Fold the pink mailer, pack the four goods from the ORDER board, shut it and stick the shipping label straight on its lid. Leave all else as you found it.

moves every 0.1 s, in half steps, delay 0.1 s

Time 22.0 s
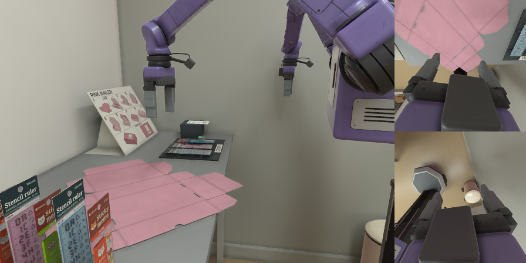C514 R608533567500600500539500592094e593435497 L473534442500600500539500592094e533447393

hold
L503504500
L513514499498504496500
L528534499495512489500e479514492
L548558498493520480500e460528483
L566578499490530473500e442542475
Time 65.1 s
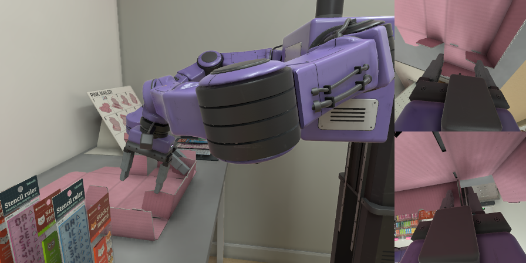C514 R491581455572567484521500598036e512499500 L464569399472596506594528480077e509512317

R379480526513500557500e503456502 L480522503
R367486529512500558500 L483522503
R363492531513500554500 L489520502
R360496531512500548496 L492516501
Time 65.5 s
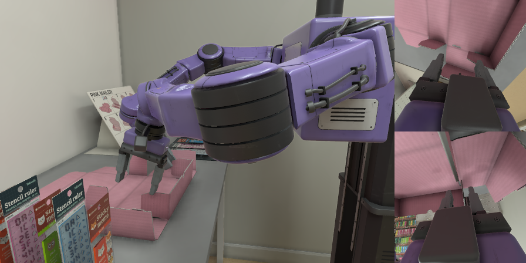C514 R472578459548587489521501598039e512493499 L461570399472596506594528480077e508512319

R361498530511500545500 L497514500
R373498528509500542500
R411498519508500530500
hold
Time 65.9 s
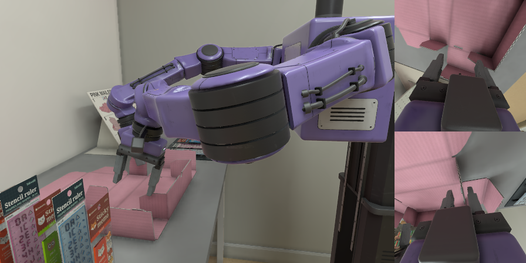C514 R452578464527596494521500598035e511495493 L460571400472596506594529480077e508513319

hold
hold
hold
hold
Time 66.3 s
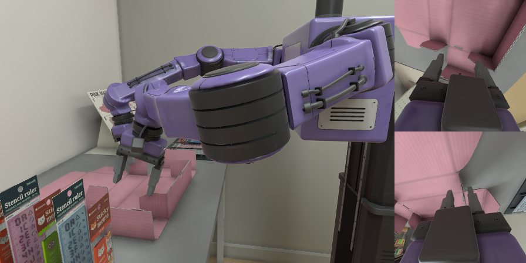C514 R446578465520598496521500598035e510496491 L460571400472596506593529480076e508513319

hold
R498502503500502500481
R496504505
hold
R497502500500500500484
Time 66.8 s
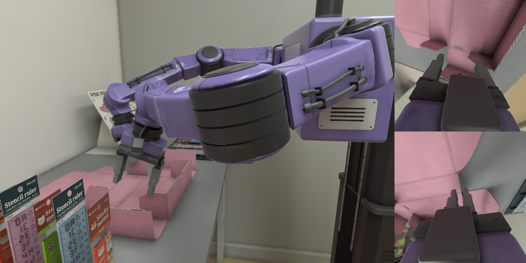C514 R446578465520598495522500598016e510496491 L460571400472596506594529480076e508513319

hold
hold
R502496497501500508500
R507492498505500521500e507444545
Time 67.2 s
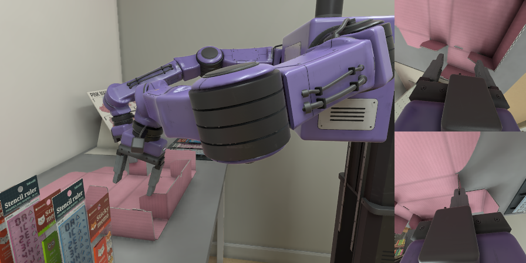C514 R446578466520598496522500598002e510496491 L460571400472596506594529480077e508513319

R515486496508500536500e521404563
R524484495511500550500e531384560
R533482492514500565500e542362531
R540482490519500579500e550344469
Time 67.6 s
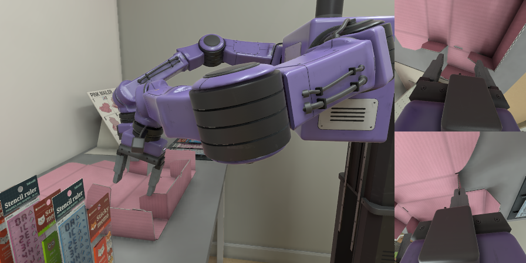C514 R448576465497600501522499598002e515478500 L460571400472596506594529480077e508513319

R543486489517500575500e550356408
R540492492512498561500e546388363
R532498496508498546500e540432361
R530502500507498538500e527466406
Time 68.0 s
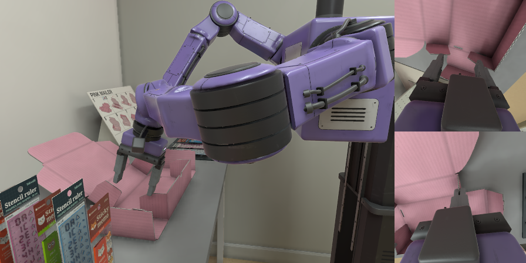C514 R455573463456589511523499597002e523457482 L460570400472596506594529480077e508513319

R528504499509500539500e505496474
R532508496514500552500e478530531
R536510492515498563500e456564550
R531512488513498559500e447594575
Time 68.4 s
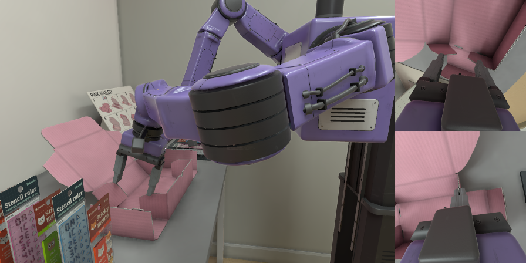C514 R460573463434574516523500597002e521459481 L460570399472596507594529480076e508513319

R521512488510498544500e452608596
R510510493507498525500e469586586
hold
hold
